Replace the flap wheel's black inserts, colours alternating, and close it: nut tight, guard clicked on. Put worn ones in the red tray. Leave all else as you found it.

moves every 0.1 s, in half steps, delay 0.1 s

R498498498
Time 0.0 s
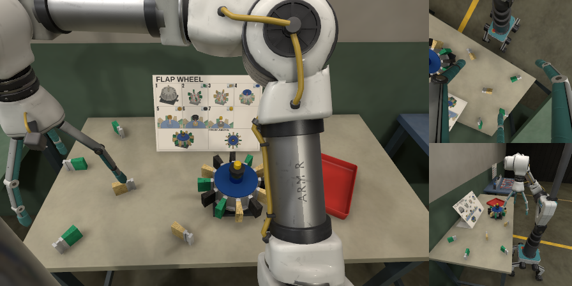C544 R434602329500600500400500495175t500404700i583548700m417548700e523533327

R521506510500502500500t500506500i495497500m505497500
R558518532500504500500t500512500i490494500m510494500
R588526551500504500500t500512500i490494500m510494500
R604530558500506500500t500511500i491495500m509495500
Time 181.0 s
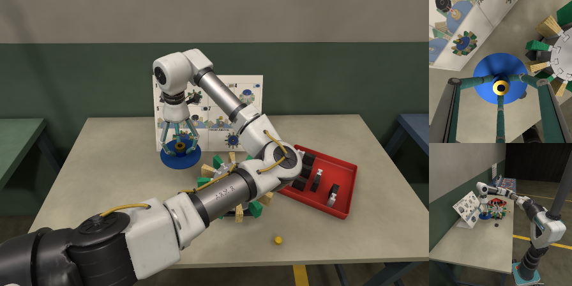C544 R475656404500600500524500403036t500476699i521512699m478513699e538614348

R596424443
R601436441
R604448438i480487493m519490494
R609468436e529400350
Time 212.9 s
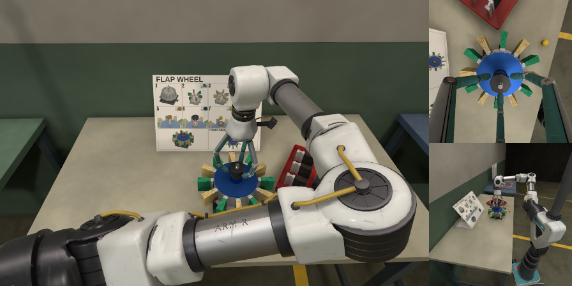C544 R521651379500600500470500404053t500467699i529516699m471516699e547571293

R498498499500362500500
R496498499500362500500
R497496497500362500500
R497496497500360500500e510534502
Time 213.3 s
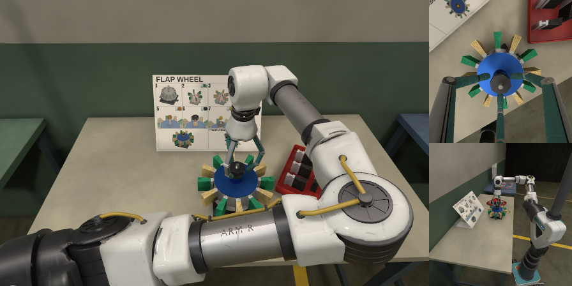C544 R521651379500600500553500416054t500466699i529516699m471516699e549578294

R499496497500360500500
R499498497502362501500
R499498497500362500500
R499498497500362500500
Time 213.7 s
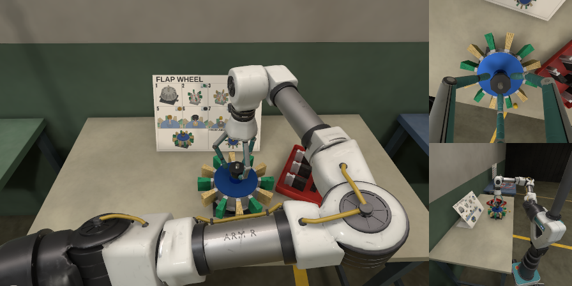C544 R521651379500600500599500486054t500466699i529516699m471516699e551583295

R498496499500362500500e506524507
R499496497500362500500
R497496497500360500500
R497498497500360500500e505522504
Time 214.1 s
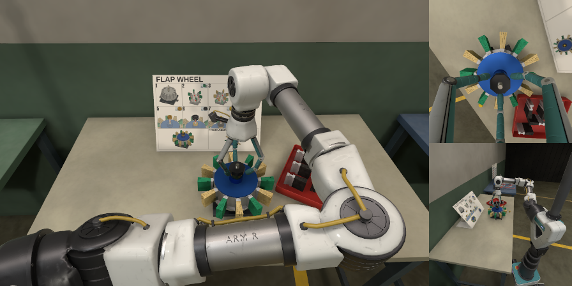C544 R521651379500600500575500567054t500466699i529516699m471516699e552587295

R499498497500370500500
R499498497500410500500
hold
R497496497500486500500
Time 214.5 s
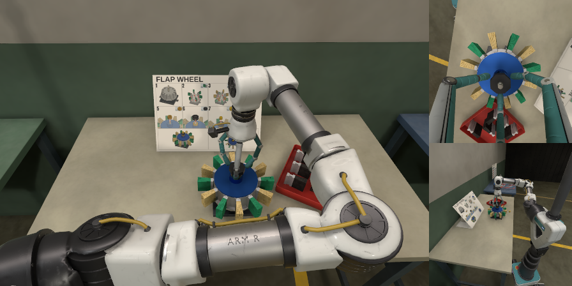C544 R521651379500600500514500599054t500466699i529516699m471516699e552590296

hold
hold
Rt500502501i498499501m502499501
Rt500504501i497498501m504498501
Rt500504500i496498500m504498500
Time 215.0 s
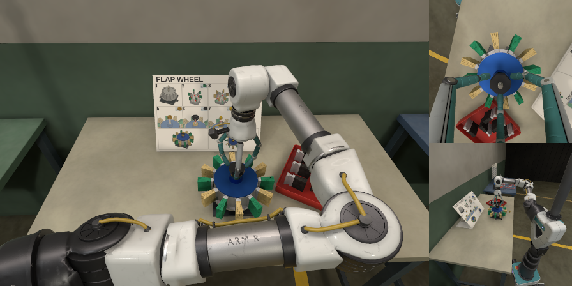C544 R521651379500600500511500599052t500467700i528516699m472516700e552590296

Rt500505500i496498500m504498500
Rt500508498i490495497m510495497
Rt500516496i480489494m520488494
R499498497500508500500t500522493i473484490m528484490
R499498497500548500500t500519494i476486491m525485491
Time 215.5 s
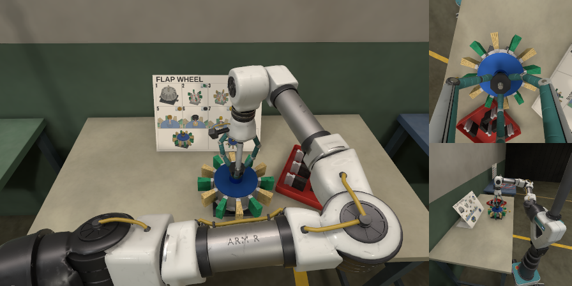C544 R521651379500600500511500599043t500472699i524514699m476514699e552590296

R498496499500594500500t500517495i478488492m522487492e497492501
R498496499500626500500t500515496i479490493m520486493
R498496499500638500500t500514496i479491493m519486493
R499496497500640500500i479491494e496484499
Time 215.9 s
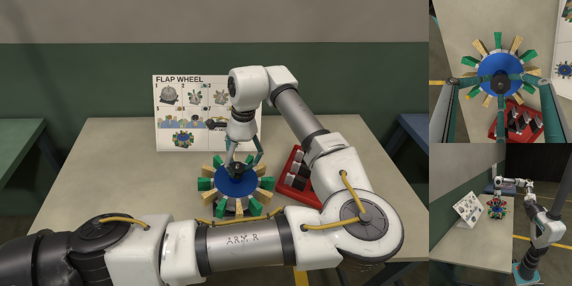C544 R521651379500600500555500584042t500473699i524512699m477514699e552589296

R499496497500640500500
R499496497500640500500t500516496i478491493m521486493
R499496497500640500500e494480498
R499496497500640500500
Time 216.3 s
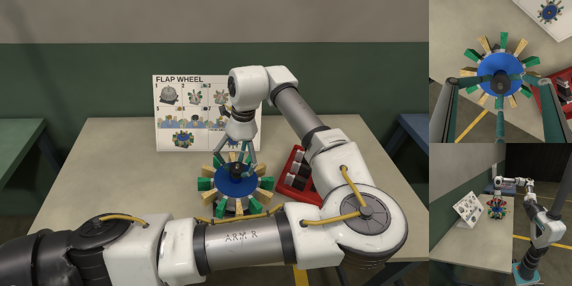C544 R521651379500600500600500501042t500473699i524513699m476514699e551585295

R499496497500638500500
R500496496500638500500e493478495
R500496496500640500500
R498496495500640500500
